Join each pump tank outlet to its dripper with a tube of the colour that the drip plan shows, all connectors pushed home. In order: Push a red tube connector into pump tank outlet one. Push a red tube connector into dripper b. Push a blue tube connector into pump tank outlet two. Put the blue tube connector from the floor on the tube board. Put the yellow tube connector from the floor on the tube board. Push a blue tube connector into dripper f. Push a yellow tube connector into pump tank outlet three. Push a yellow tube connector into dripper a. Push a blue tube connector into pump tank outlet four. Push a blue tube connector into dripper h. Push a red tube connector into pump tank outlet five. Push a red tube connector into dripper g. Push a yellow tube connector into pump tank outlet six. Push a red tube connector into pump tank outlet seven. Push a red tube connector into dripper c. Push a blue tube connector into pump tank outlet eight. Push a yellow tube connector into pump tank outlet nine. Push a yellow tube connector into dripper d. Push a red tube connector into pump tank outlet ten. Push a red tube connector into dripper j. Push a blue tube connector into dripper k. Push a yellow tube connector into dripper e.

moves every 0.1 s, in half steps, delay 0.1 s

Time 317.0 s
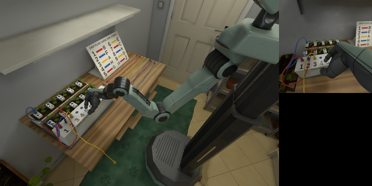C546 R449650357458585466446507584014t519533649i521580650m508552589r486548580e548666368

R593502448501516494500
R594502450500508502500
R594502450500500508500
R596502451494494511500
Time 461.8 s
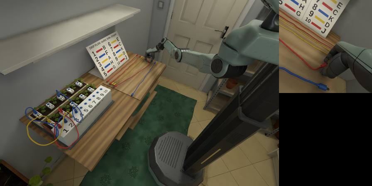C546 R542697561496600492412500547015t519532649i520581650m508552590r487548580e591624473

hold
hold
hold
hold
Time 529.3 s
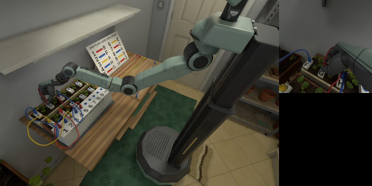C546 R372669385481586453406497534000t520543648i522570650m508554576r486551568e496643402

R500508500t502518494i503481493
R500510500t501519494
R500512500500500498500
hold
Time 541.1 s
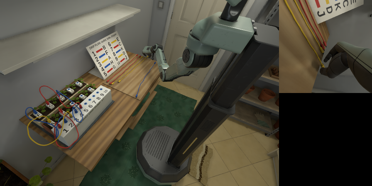C546 R538697586519582554412490547014t520533649i521580650m508553590r487548580e569663460

hold
hold
R501494504
R504490507
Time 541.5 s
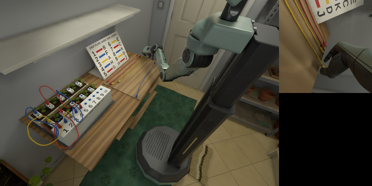C546 R538697586519582554412490547014t520533649i521580650m508553590r487548580e569663461

R503492505
hold
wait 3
R500498498
hold
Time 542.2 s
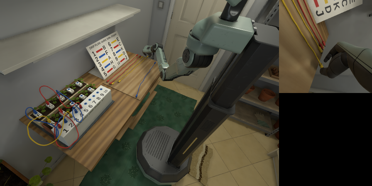C546 R539696587519582554412490547014t520533649i521580650m508553590r487548580e570663461

hold
hold
R500506500508502490500
R498512498519504482500
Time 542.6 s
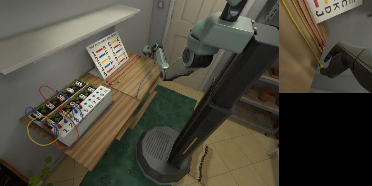C546 R539696587521580556412491547014t520533649i521580650m508553590r487548580e569663460

R495514497522504479500
R496512499522504477500
R498514498522504477500
R496514499520502479500
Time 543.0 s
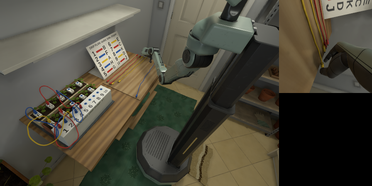C546 R539698587535565567413498549014t520533649i521580650m508553590r487548580e566668454

R498508498514502487500
hold
hold
hold
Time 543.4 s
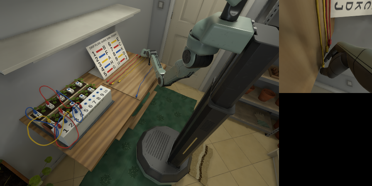C546 R539699587540559570413500549014t520533649i521580650m508553590r487548580e565669452

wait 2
R500506500t500502500i500498500
R498510500t500504500
R498508500t500507500i500494500
Rt500506500
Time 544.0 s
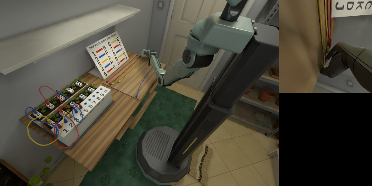C546 R539700587540559570413500549011t520536649i521578650m508553590r487548580e565669452

Rt500506500i501494500
Rt500505500i501494500
Rt500505500i501494500
Rt500502499i501497499
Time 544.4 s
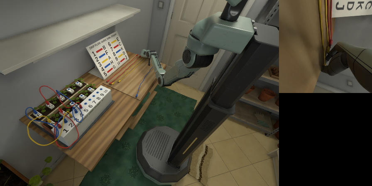C546 R539701587540559570413500549002t520542649i521572651m508553590r487548580e565669452

Rt500506498i501493498m500500498r500500498
Rt500508497i501491497m500499496r500500496
hold
Rt501509497i502491497m500500496r500500496
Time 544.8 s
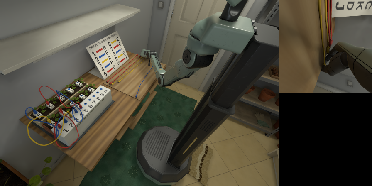C546 R539701587540559570413500549000t519543649i521571651m508552587r487548577e565669452

Rm500500496r500500497
Rm500500496r500500497
Rt501508498m500500496r500501497
hold
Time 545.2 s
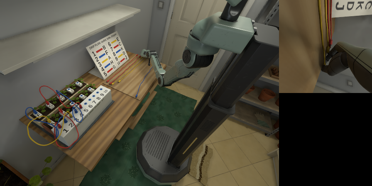C546 R539701587539559570413500549000t520543648i522571650m508552582r487548573e565669452

R500488500496500501500t501512497i501488496m500500496r500501497
R500464498493500506500t502515495i502485495r500501497
R498436492488502511500t502513496i502487496m500501497r500501497
R494416479479506517500t501508498i501491498m500501498r500501498
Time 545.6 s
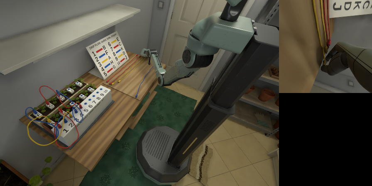C546 R538696586538563568413499549000t520543649i521571650m508553578r487550569e565668453

R490406469473506520500t501509497i501490497r500502499
R486406464472506520500t501511497i502488496
R486406460470508523500t501513496i502487495r500501499
R487406458470508523500t502514495i502486495
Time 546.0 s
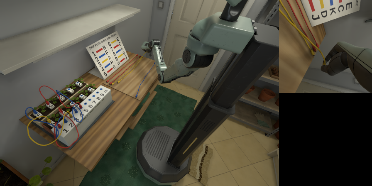C546 R536677578530580552416496554000t520543649i521570650m508554576r487552568e564663460

R487406456470508523500t502515495i502486495
R486406452470508523500
R485406448472506522500
R485408446472506520500
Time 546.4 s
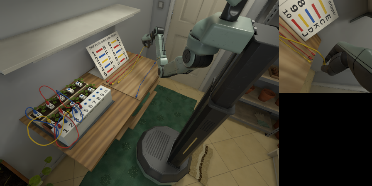C546 R532657567517593533420494559000t520543648i521570650m508554576r487552567e564655469

R484410444473506520500
R483414440475506519500
R483418436480504521500
R485420436487504525500
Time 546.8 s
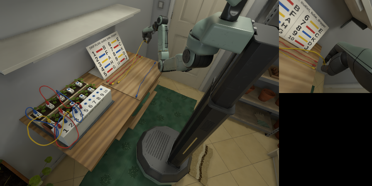C546 R528638553503599515423493564000t520543648i521570650m508554576r487552567e564648476

R488424435492504530500
R491430437493502536500
R490434441492498539500
R490434441487496537500
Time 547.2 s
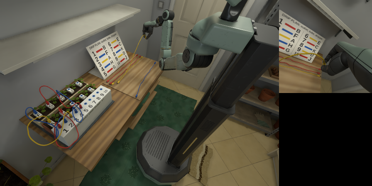C546 R524622539480597510428478566000t520543648i521570650m508554576r487552567e568648476

R487430439485496534500
R487428437480496533500
R485426436476494532500
R484424434476492530500
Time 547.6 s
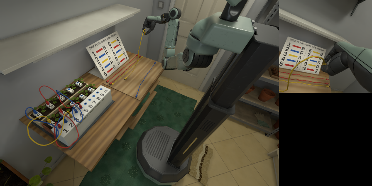C546 R521606525456590499433468567000t520543648i521570650m508554576r487552567e572645479

R484422434475492526500
R484422434472492524500
R482422432472492520500
R482422432471492518500
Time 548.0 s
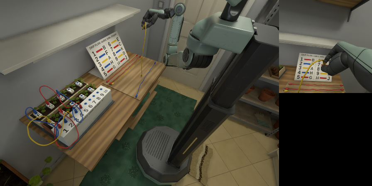C546 R516589510441578480435469570000t520543649i521570650m508554576r487552567e574639484

R485438446476492513500
R492468473487496507500
Rt503513496i502488496
Rt503511497i502489497
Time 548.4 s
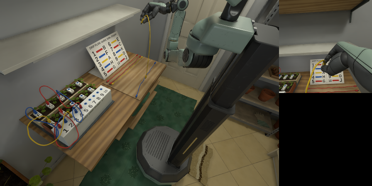C546 R514578500436570468435473571000t520543649i521570650m508554576r487552567e573634487

Rt502507498i501493498
Rr500500501
Rm500500501
Rr500499502
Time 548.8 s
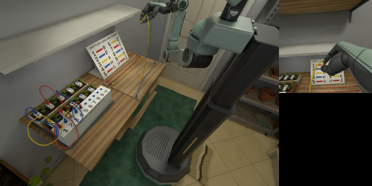C546 R514578500436570468435473571001t520542649i521571650m508554576r487552567e573634487

hold
hold
hold
B496500500
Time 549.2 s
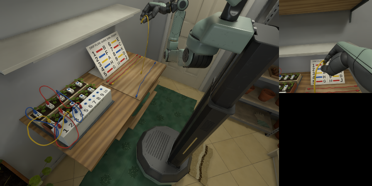C546 R514578500436570468435473571001t520542649i521571650m508554577r487551569e573634487

B486500500
B473500500
B461500500
B453500500
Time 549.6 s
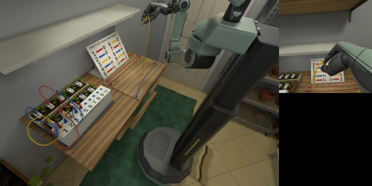C546 R520579497436570468435474571001t520542649i521571650m508554577r487551569e583634481

B450500500
B450500500
B455500500
B463500500
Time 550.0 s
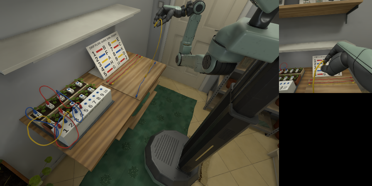C546 R541578486436570468435473571001t520542649i521571650m508554577r487551569e602634471

B475500500
B488500500
hold
hold
